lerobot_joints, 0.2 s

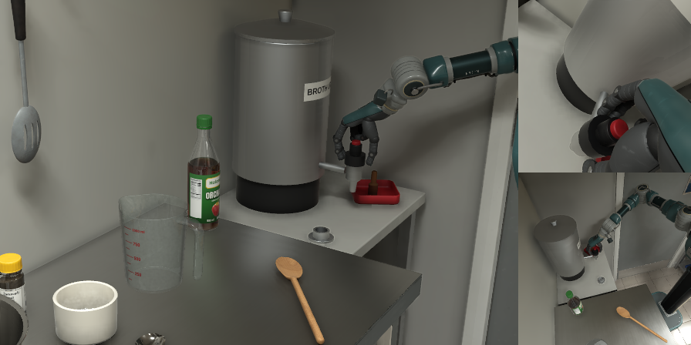R joints 79 83 -95 110 -124 48 -132, 509 -381 146, -1 1 -100, 99 -14 -1, 51, tips 15 14 125, 24 80 125, 6 80 125, -10 40 62, -21 39 57. Torso joints 786. Base. Camera -52 1382 776, 39 -85 -35, -91 -42 3
{"j1.pos": 79.3, "j2.pos": 83.4, "j3.pos": -94.7, "j4.pos": 109.5, "j5.pos": -123.8, "j6.pos": 47.8, "j7.pos": -131.6, "grip.pos": 53, "thumb_x.pos": 14.9, "thumb_y.pos": 13.5, "thumb_z.pos": 124.7, "index_x.pos": 23.8, "index_y.pos": 79.6, "index_z.pos": 125.1, "middle_x.pos": 6.5, "middle_y.pos": 79.6, "middle_z.pos": 125.1, "ring_x.pos": -9.8, "ring_y.pos": 40.1, "ring_z.pos": 62.1, "little_x.pos": -21.2, "little_y.pos": 39.4, "little_z.pos": 56.9, "t1.pos": 785.9, "forward.pos": 0.0, "left.pos": 0.0, "turn_left.pos": 0.0}

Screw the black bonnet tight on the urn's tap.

{"j1.pos": 79.0, "j2.pos": 84.5, "j3.pos": -94.3, "j4.pos": 105.0, "j5.pos": -106.7, "j6.pos": 39.6, "j7.pos": -160.5, "grip.pos": 53, "thumb_x.pos": 14.5, "thumb_y.pos": 13.2, "thumb_z.pos": 124.7, "index_x.pos": 23.3, "index_y.pos": 79.9, "index_z.pos": 125.1, "middle_x.pos": 6.6, "middle_y.pos": 79.8, "middle_z.pos": 125.1, "ring_x.pos": -9.8, "ring_y.pos": 40.1, "ring_z.pos": 64.0, "little_x.pos": -21.3, "little_y.pos": 39.5, "little_z.pos": 58.8, "t1.pos": 785.9, "forward.pos": 0.0, "left.pos": -0.1, "turn_left.pos": 0.0}
